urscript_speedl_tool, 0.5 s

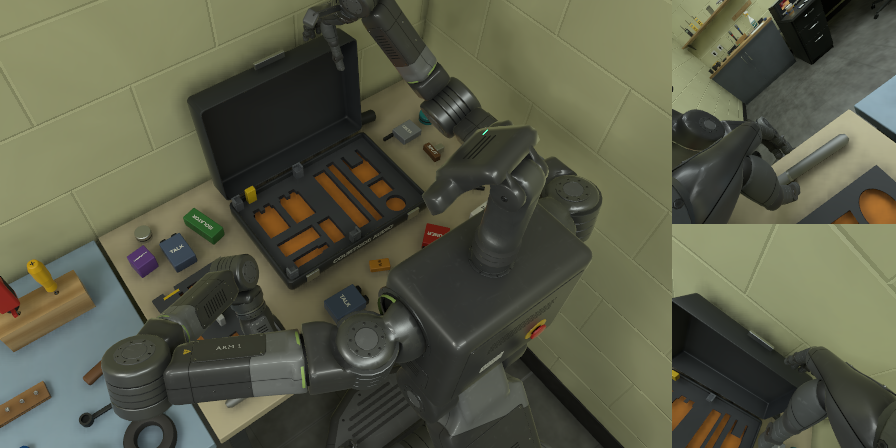R -25 867 1047, 0 100 0, -58 0 81, 96, tips 15 -12 123, 21 106 124, 4 106 125, -13 107 122, -28 104 102. L -144 1201 488, 0 100 -1, -56 0 83, 42, tips 15 -18 124, 24 -75 125, 6 -76 125, -10 -40 66, -21 -39 60. Base. Camera 1268, 0 82 57, 100 0 0

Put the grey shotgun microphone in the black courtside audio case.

speedl(in_tool([0.000, 0.000, 0.000, 0.00, 0.00, 0.00]), a=5) # right
rq_move(0) # right
set_thumb([0.000, 0.000, 0.000]) # right
set_index([0.000, 0.000, 0.000]) # right
set_middle([0.000, 0.000, 0.000]) # right
set_ring([0.000, 0.000, 0.000]) # right
set_little([0.000, 0.000, 0.000]) # right
speedl(in_tool([-0.003, -0.015, 0.047, 0.00, 0.00, 0.00]), a=5) # left
rq_move(142) # left
set_thumb([0.000, 0.000, 0.000]) # left
set_index([0.000, 0.000, 0.000]) # left
set_middle([0.000, 0.000, 0.000]) # left
set_ring([0.000, 0.000, 0.000]) # left
set_little([0.000, 0.000, 0.000]) # left
set_base([0.000, 0.000, 0.000])
